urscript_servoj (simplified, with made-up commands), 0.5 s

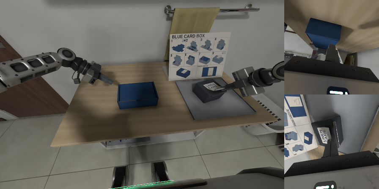R joints 87 96 -97 108 88 -50 -91, 421 -459 125, 49 11 -87, -85 -19 -50, 0. L joints 81 42 -91 74 128 -60 -72, 532 125 123, 1 -71 -71, 100 1 0, 0. Torso joints 363. Base. Head -6 49. Camera 118 -8 473, 66 -6 -75, -10 -100 0
right: servoj([1.5209, 1.6767, -1.6949, 1.8771, 1.5362, -0.8811, -1.5906])
right: rq_move(255)
left: servoj([1.4088, 0.7407, -1.5961, 1.3002, 2.2399, -1.0523, -1.2578])
left: rq_move(255)
set_torso([0.363])
set_base([0.000, 0.000, 0.0000])
set_head([-0.0989, 0.8517])

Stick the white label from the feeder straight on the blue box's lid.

right: servoj([1.5877, 1.5753, -1.5682, 1.7994, 1.5761, -1.0681, -1.5647])
left: servoj([1.4089, 0.7413, -1.5962, 1.3012, 2.2397, -1.0520, -1.2574])
left: rq_move(254)
set_base([0.000, 0.000, 0.0002])
